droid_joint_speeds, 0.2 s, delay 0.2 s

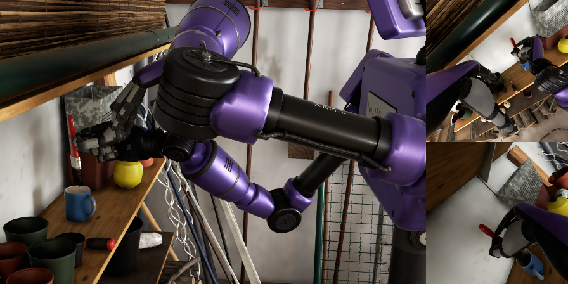R joints 31 12 -22 108 -28 -64 125, 974 -286 254, 92 37 -14, 37 -93 -1, 0, tips 30 64 195, 31 101 198, 11 79 110, -18 75 98, -39 74 89. L joints 104 10 -75 103 68 -105 87, 660 -66 349, 0 0 -100, -100 0 0, 168, tips 26 18 216, 37 -182 218, 7 -183 219, -22 -184 213, -49 -181 180. Torso joints 619. Camera 446 1186 657, 6 -97 -25, -100 -7 3

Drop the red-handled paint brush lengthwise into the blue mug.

[-0.17, 0.01, -0.03, -0.13, -0.23, 0.28, 0.24, 1.00, 0.000, 0.000, 0.000, 0.000, 0.000, 0.000, 0.000, 0.000, 0.000, 0.000, 0.000, 0.000, 0.000, 0.000, 0.000, 0.00, 0.00, 0.00, 0.00, 0.00, 0.00, 0.00, 0.00, 0.000, 0.000, 0.000, 0.000, 0.000, 0.000, 0.000, 0.000, 0.000, 0.000, 0.000, 0.000, 0.000, 0.000, 0.000, 0.003]
